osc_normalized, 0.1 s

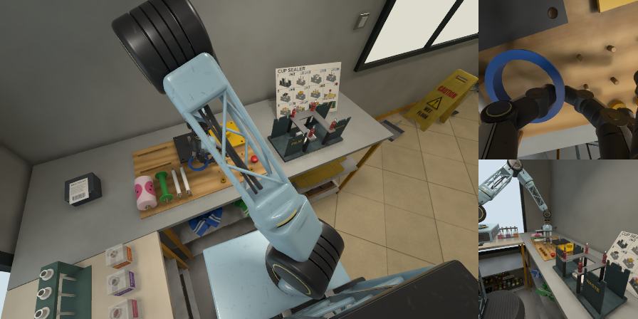R 624 135 85, 0 0 -100, -27 -96 0, 0, tips 0 -11 175, 30 103 173, 0 10 177, -30 98 175. Base. Head -19 53. Camera 10 179 888, 57 -20 -80, -33 -94 0

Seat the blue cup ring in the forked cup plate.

[-0.004, -0.104, 0.051, 0.004, -0.011, -0.055, 1.00, 0.000, 0.000, 0.000, 0.000, 0.000, 0.000, 0.000, 0.000, 0.000, 0.000, 0.000, 0.000, 0.000, 0.000, 0.000, 0.000, 0.000]
